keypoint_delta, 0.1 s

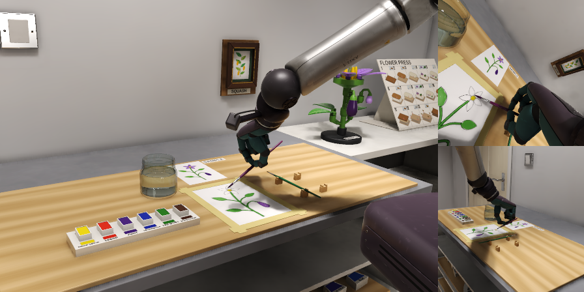R 98 306 877, 22 96 16, -51 -2 86, 0, tips 17 37 106, 19 53 109, 7 44 65, -10 42 58, -21 40 53. Base. Camera 359, 1 28 96, 100 -4 0

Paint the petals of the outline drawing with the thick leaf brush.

R502506501501500496497500504t500503499i501496498m500500501r500500500l501500500 B500500500
